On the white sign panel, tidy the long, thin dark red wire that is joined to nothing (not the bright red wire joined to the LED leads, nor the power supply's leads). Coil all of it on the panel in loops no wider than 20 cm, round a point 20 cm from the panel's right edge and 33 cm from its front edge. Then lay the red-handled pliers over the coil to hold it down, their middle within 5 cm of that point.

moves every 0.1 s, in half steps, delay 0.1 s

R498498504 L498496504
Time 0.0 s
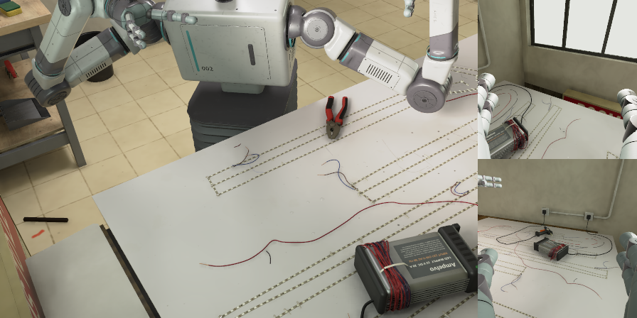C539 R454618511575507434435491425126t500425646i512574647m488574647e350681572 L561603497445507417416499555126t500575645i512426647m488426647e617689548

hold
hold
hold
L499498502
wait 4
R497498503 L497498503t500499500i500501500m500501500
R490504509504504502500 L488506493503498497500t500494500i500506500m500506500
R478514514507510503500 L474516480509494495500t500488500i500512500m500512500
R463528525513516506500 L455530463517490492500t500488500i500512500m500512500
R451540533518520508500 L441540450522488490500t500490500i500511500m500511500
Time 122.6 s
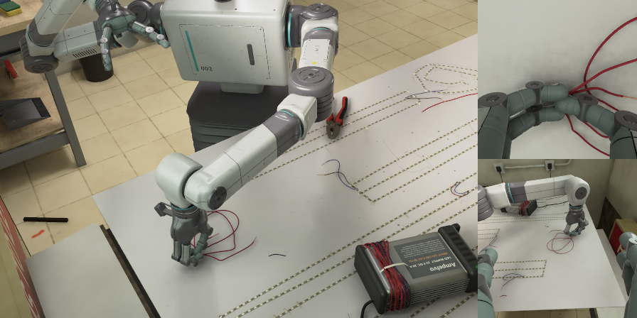C539 R431637524548537421415500448126t500425646i512574647m488574647e338671604 L463716433499600499555501584000t500506629i512501629m488500630e533656498

L509498484488496508500t500494496i500504498m500505498
L508498486488498508500i500503498m500504498
L508496486489498506500t500495497i500502499m500503498
L504496491491498505500t500496497
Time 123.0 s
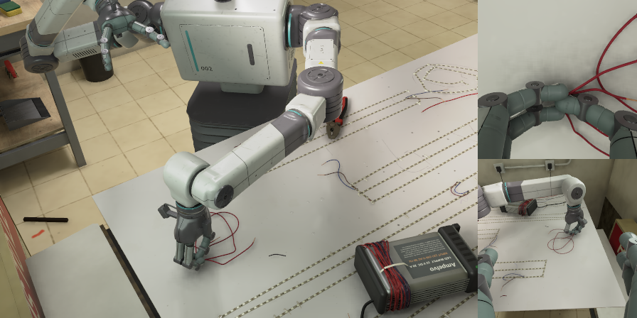C539 R431637524548537421415500448126t500425646i512574647m488574647e338671604 L464716429495599491553510584000t500506630i512502629m488500630e538656497

Li500501499
Lm500502499
Lt500497498i500501500
hold
Lt500500499i500497501m500498500
L503496503t500510501i500484502m500485502
L504494502t500521501i500472502m500473501
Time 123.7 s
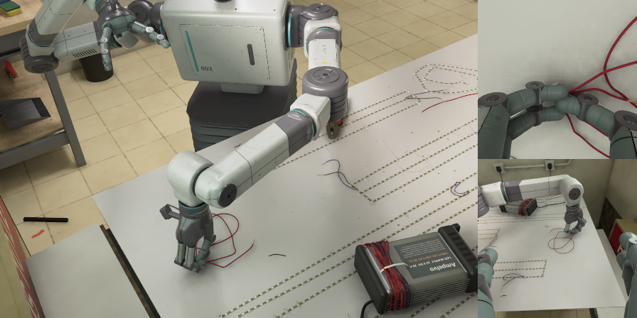C539 R431637524548537421415500448126t500425646i512574647m488574647e338671604 L465716427493599487552514584000t500506629i512501629m488500630e540656497

Lt500522501i500469502m500475502
L502494501t500519500i500475499m500477499
L501492503i500482498m500482498
Lt500505500i500488498m500485498
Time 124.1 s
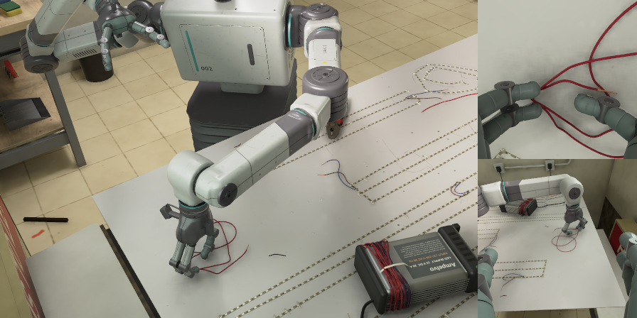C539 R431637524548537421415500448126t500425646i512574647m488574647e338671604 L465715427493599487552514584036t500527630i512473631m488475631e540655497

L503492503m500490498
L503492503m500495499
L504492502i500501500m500499500
L504492502i500503500m500501501
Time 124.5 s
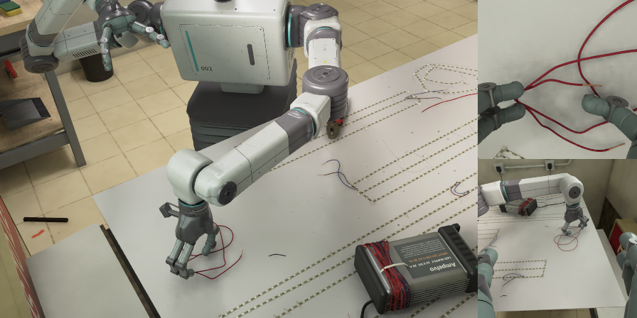C539 R431637524548537421415500448126t500425646i512574647m488574647e338671604 L465714427493599487552514584054t500532630i512461629m488461629e540655497

L503490503t500500499i500505500m500503501
L501488503i500505500m500505501
L501488503i500505500m500505501
L503486503i500505501m500505501
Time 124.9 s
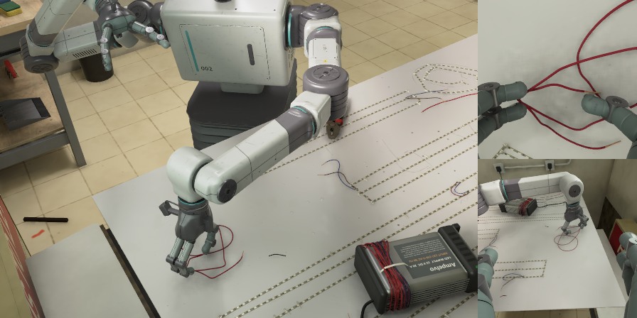C539 R431637524548537421415500448126t500425646i512574647m488574647e338671604 L465713427493599487552514584050t500532629i512466629m488464630e540654497

L504486502m500505501
L504488502i500503501
hold
Li500501501m500502500
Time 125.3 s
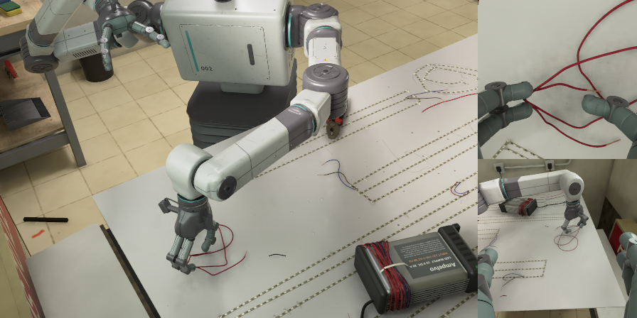C539 R431637524548537421415500448126t500425646i512574647m488574647e338671604 L465711427493599487552514584046t500532629i512470630m488469631e540653497

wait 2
Li500499500
Lt500498501i500501500m500501500
L510498507503502499500
L522500514503502497500
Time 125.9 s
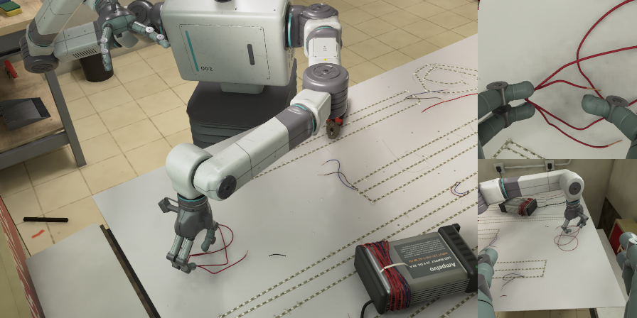C539 R431637524548537421415500448126t500425646i512574647m488574647e338671604 L465711428493599488553514584043t500531630i512471631m488471631e540653497

L532504521506502496500
L538504523509504495500
L538504523509504495500i500500499
L533504519506502496500
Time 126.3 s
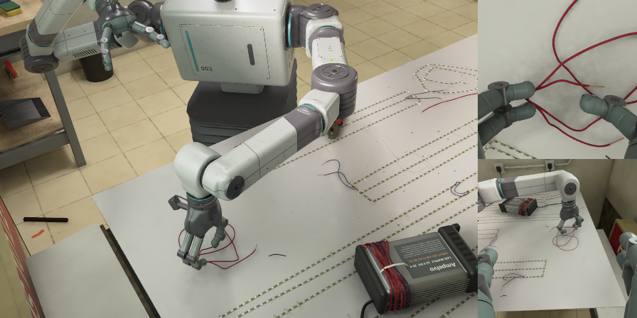C539 R432637524548537421415500448126t500425646i512574647m488574647e338671604 L472712432496600493555508583042t500530630i512471631m488471631e546654497

L524502515503502497500t500505503i500493504m500493504
L511496509t500509508i500491509m500488510
L504494506t500509509i500489510m500486511
L504492506t500506506i500489509m500489508
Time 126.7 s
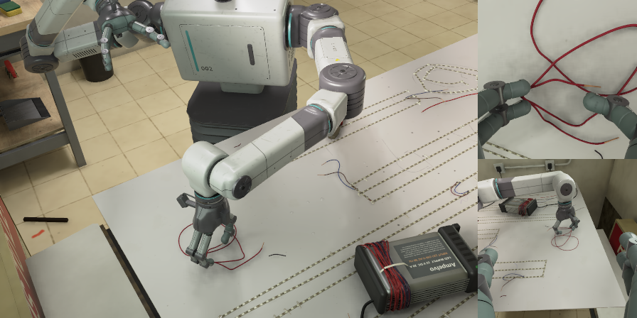C539 R431637524548537421415500448126t500425646i512574647m488574647e338671604 L474712434497600495556506583060t500538637i512462638m488460640e549654497

hold
L505492504m500499501
L505494504i500499501m500501500
L504494506i500501500m500503500
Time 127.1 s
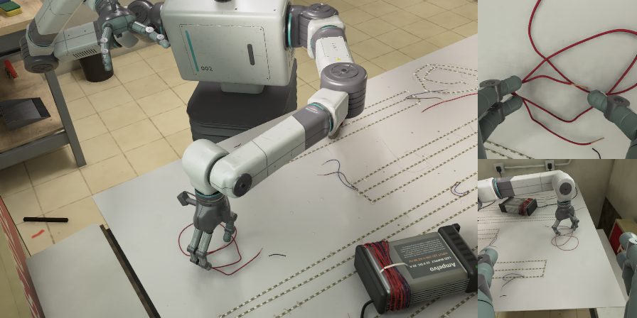C539 R431637524548537421415500448126t500425646i512574647m488574647e338671604 L475712434497600495556506583068t500540640i512455644m488455643e550654497

L504494506i500503499m500504499
Li500504498m500504498
Li500504498m500504498
Li500503498m500503498
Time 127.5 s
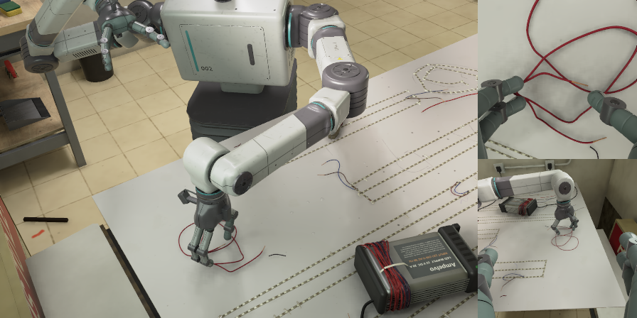C539 R431637524548537421415500448126t500425646i512574647m488574647e338671604 L475711435497600495556506583064t500540639i512459642m488460641e551653497

Li500503498
Li500502498m500501499
Lm500500499
Li500501499
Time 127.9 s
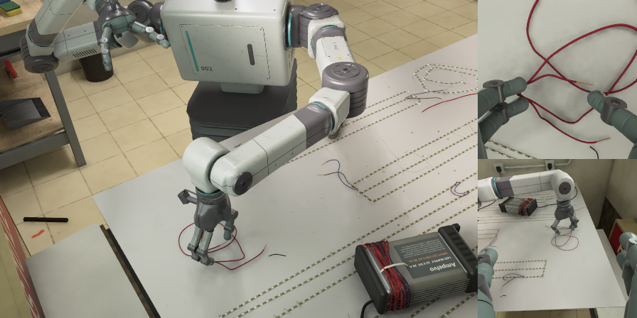C539 R431637524548537421415500448126t500425646i512574647m488574647e338671604 L475711435498600495556506583061t500540639i512462640m488462640e551653497

Lm500499500
L504498502502496501500
L505498502503490499500m500498500
L508496501503486499500i500499500
L508496501503484499500
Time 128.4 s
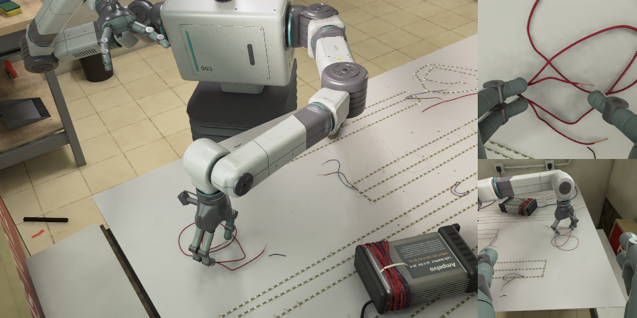C539 R431637524548537421415500448126t500425646i512574647m488574647e338671604 L476711435498600496551504586062t500540639i512462639m488461640e550653497

L510496502503482499500
L509496504503482499500
L510496502503482499500i500499501
L510496502504482500500
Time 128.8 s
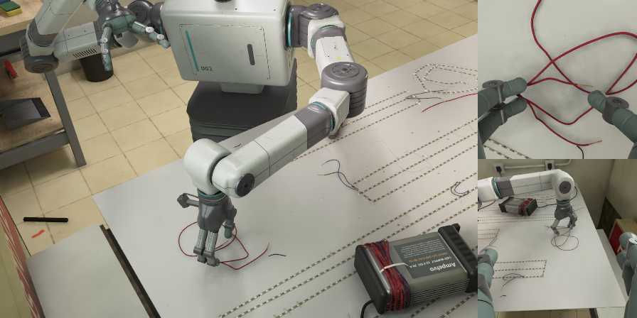C539 R431637524548537421415500448126t500425646i512574647m488574647e338671604 L477711435499600498541502591062t500540639i512461639m488460640e550653497

L509498504503484499500
L509498504502484501500m500500501
L511496505500482500500m500501501
L511496505500482500500
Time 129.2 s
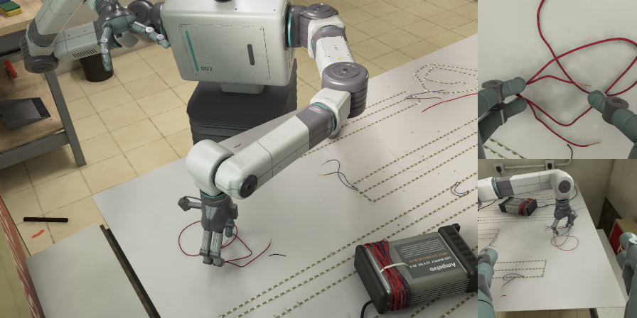C539 R431637524548537421415500448126t500425646i512574647m488574647e338671604 L479711435500600500528501596063t500541639i512460640m488460640e551653497

L511496505500482500500
L511496505500482500500i500501500
L511496505500482500500
L511496505500482500500
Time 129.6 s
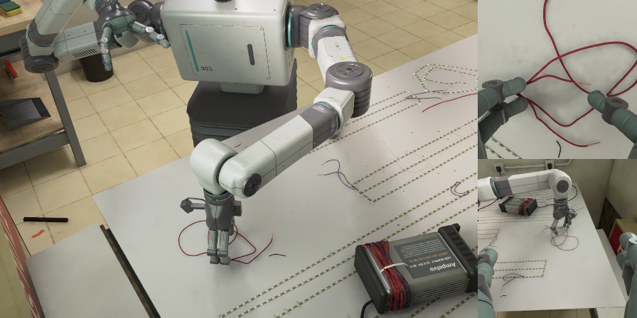C539 R431637524548537421415500448126t500425646i512574647m488574647e338671604 L480711436500600499517500598062t500540639i512461640m488461641e553653497

L511496505500482500500
L510496507500482500500m500500499
L512496507500482500500
L512498507500482500500
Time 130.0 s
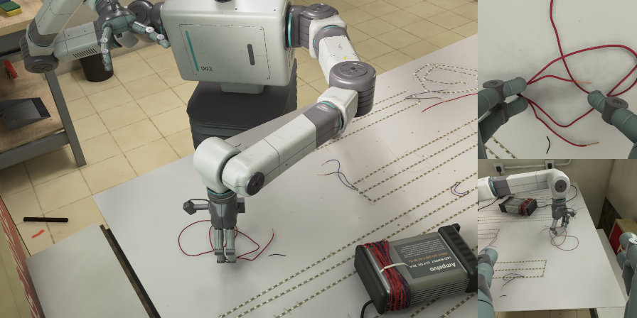C539 R432637524548537421415500448126t500425646i512574647m488574647e338671604 L482711437500600500505500600062t500540639i512461640m488461640e555653497

L512498507500482500500
L509496509500484500500
L510496507499482502500
L510496507499482502500
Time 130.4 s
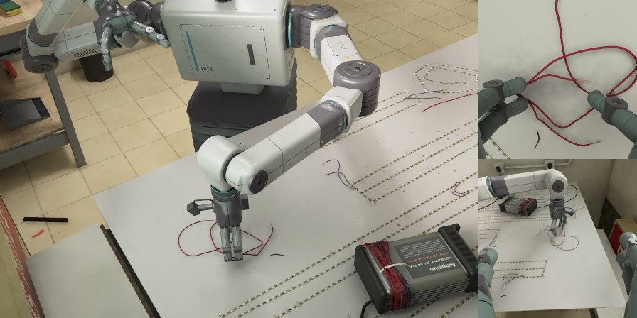C539 R432637524548537421415500448126t500425646i512574647m488574647e338671604 L484711438500600500492500600062t500540639i512461640m488461640e557653498

L512498507500484500500
L508496506500486500500
L507496503
Lm500499501
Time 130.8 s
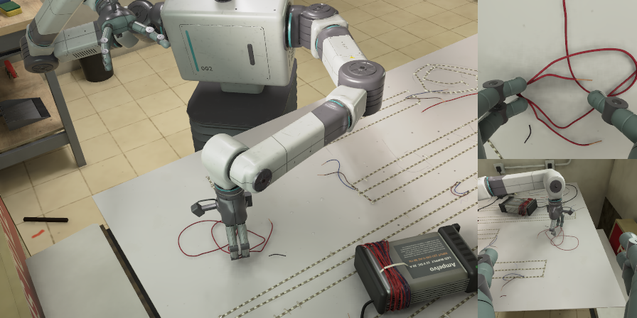C539 R432637524548537421415500448126t500425646i512574647m488574647e338671604 L486711439500600499481501598062t500540639i512461640m488461640e560653498

hold
hold
Li500500499
L498498504500502500500
L492498503500506500500
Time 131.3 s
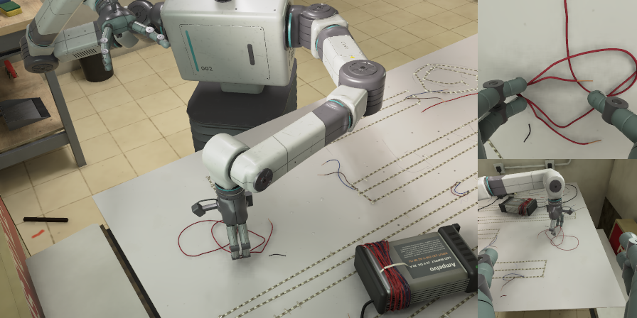C539 R432637524548537421415500448126t500425646i512574647m488574647e338671604 L486711439500600499481501598063t500540639i512461640m488460641e560653498

L486498502500512500500m500501499
L484498502500516500500
L481498503500518500500
L481496503500518500500i500500501
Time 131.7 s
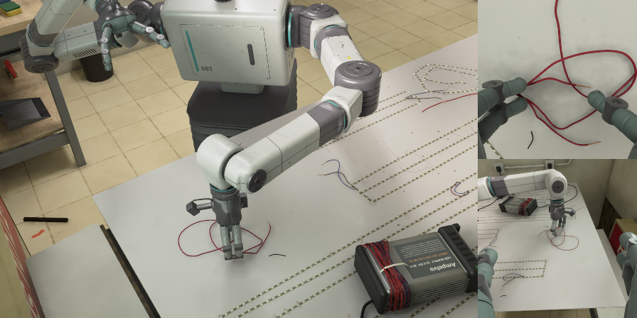C539 R432637524548537421415500448126t500425646i512574647m488574647e338671604 L483711439500600500490500599062t500540639i512461639m488461640e558653498

L481496503500518500500
L481498503500518500500
L481498503500518500500
L481498503500518500500
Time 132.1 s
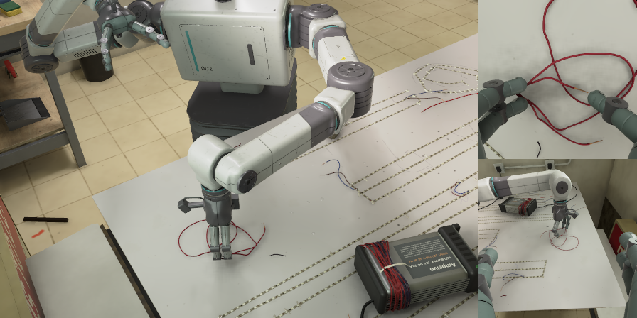C539 R431637524548537421415500448126t500425646i512574647m488574647e338671604 L478711439500600500503500600062t500540639i512461640m488461640e554653497

L481498503499518502500
L481498503499518502500i500499500
L481498503500518500500
L481496503500518500500
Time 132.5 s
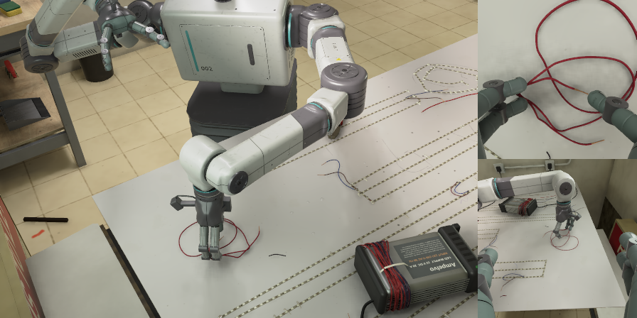C539 R432637524548537421415500448126t500425646i512574647m488574647e338671604 L474711439500600500517500599062t500540639i512461640m488461640e549654497

L484498502500516500500
L484498502500514500500m500500501
L490498502500510500500
hold
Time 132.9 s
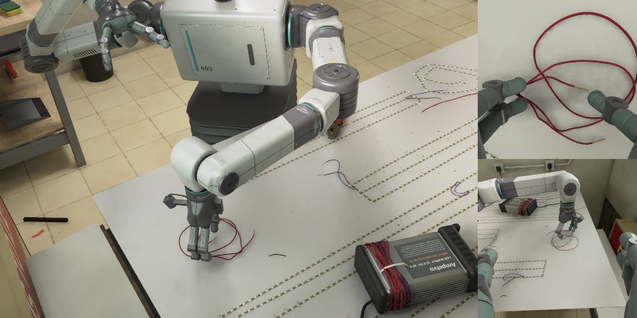C539 R431637524548537421415500448126t500425646i512574647m488574647e338671604 L470711439500600500527500596063t500540639i512461640m488461640e545654497

L502496501
hold
hold
L501492503
L501486503i500501500m500500499
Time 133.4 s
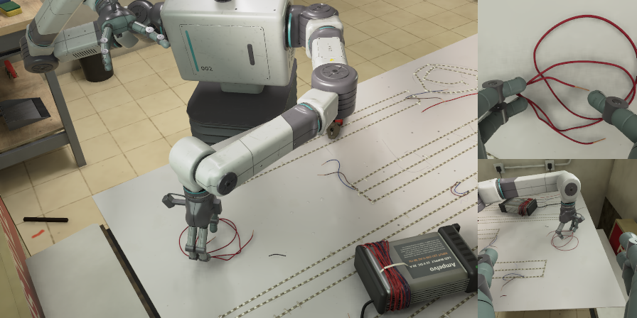C539 R431637524548537421415500448126t500425646i512574647m488574647e338671604 L470711439500600500527500596063t500540639i512461640m488461641e545654497

hold
hold
hold
Lt500499500
Lt500489504i500502504m500504503
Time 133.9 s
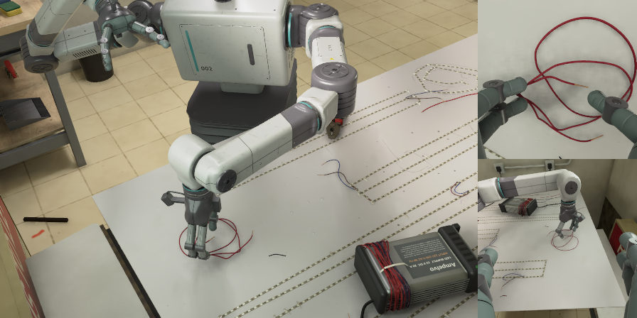C539 R431637524548537421415500448126t500425646i512574647m488574647e338671604 L470710439500600500527500596062t500540639i512461640m488461640e545653497

Lt500468508i500513511m500511511
Lt500449504i500522514m500520515
L504496502t500437492i500527511m500526512
Lt500446483i500520505m500522505
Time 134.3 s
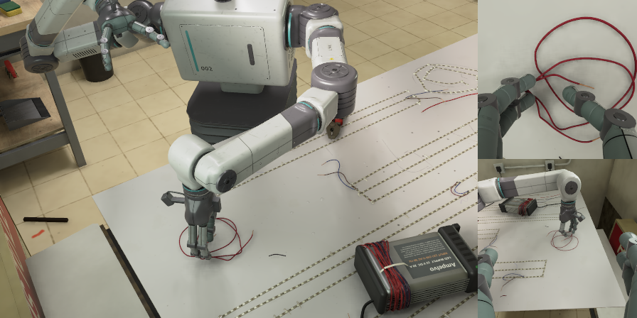C539 R431637524548537421415500448126t500425646i512574647m488574647e338671604 L470710439500600500527500596002t500495647i512476655m488474655e545653497

Lm500513501
Lt500485491i500507500m500508500
Lt500489493i500515495m500515496
Lt500502499i500519484m500520484
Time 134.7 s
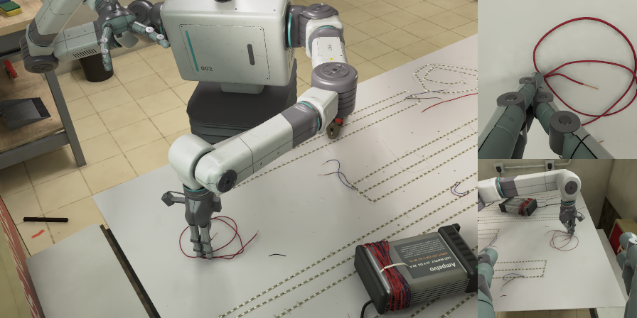C539 R431637524548537421415500448126t500425646i512574647m488574647e338671604 L470710439500600500527500596000t500479644i512477657m488477657e545653497

Lt500511501i500517465m500517465
Lt500518502i500508456m500509455
Lt500517503i500504463m500504462
Lt500522508i500499477
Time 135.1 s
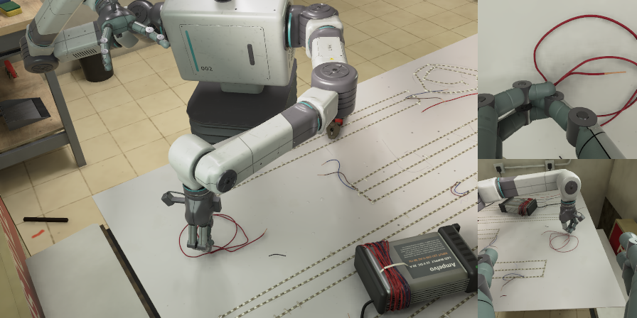C539 R431637524548537421415500448126t500425646i512574647m488574647e338671604 L470710439500600500527500596000t500476634i512488629m488488629e545653497

Lt500524514i500503486m500503486
Lt500523516i500504489m500504489
Lt500524517i500503489
L501492503497498501500t500520516m500503489
L498480504493490506500
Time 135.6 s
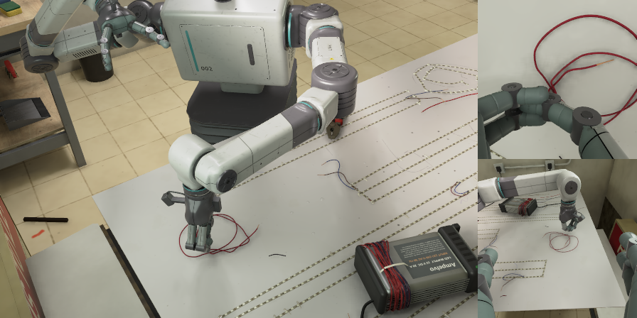C539 R431637524548537421415500448126t500425646i512574647m488574647e338671604 L470710439500600500527500596000t500473626i512484622m488484622e545653497

L492466508487478510500t500521517m500503490
L486454511482464516500t500522517i500503490m500503490
L479454519481454524500i500502490m500502490
L470464524482448531500
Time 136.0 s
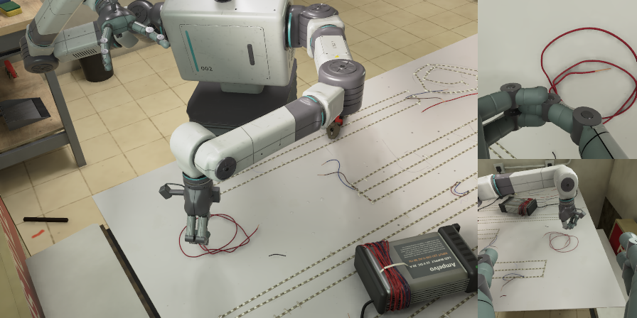C539 R431637524548537421415500448126t500425646i512574647m488574647e338671604 L467703440493599489508511599000t500473625i512484621m488484621e552650497

L465480530486446536500
L462488531488446536500t500523518i500502490m500502490
L461490533488446538500e529502504
L459488534486446537500i500501490m500501490
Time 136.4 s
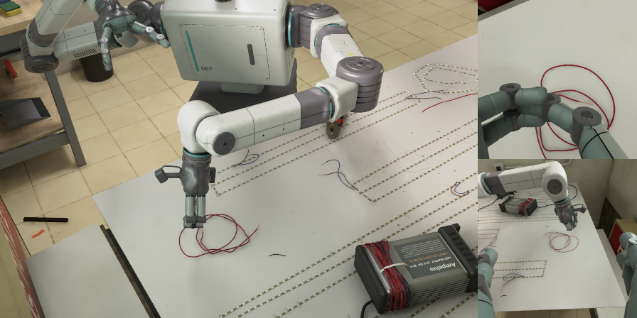C539 R432637524548537421415500448126t500425646i512574647m488574647e338671604 L459699445476593473468518593000t500473624i512483621m488483621e560651498

L460488535488448538500t500524519
L459488534488448538500i500500490m500500490
L461490533488448538500
L462490531488450536500t500525520i500500491m500500491
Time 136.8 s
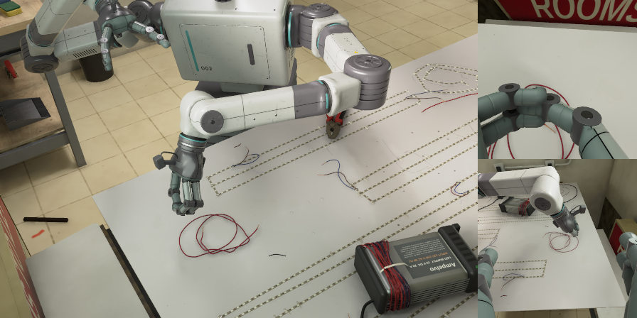C539 R432637524548537421415500448126t500425646i512574647m488574647e338671604 L450697451466582454432513572000t500472623i512483620m488482620e562650498

L466492529490456533500i500499491m500499491
L473492521492466523500t500526520
L485494513495478515500m500500491
L495494507497490507500t500527521i500500491
